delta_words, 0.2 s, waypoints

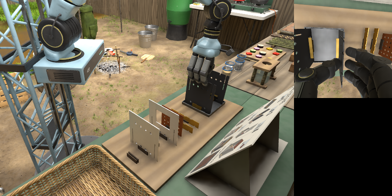R 237 436 819, -8 99 -10, -70 -13 -70, 7, tips 0 -16 175, 30 14 178, 0 14 177, -30 15 178. Camera 610, 0 55 84, 100 -1 0

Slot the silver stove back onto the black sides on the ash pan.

R left 4 up 25 near 4 tipleft 1 open 11t500494500i500506500m500504500r500504500
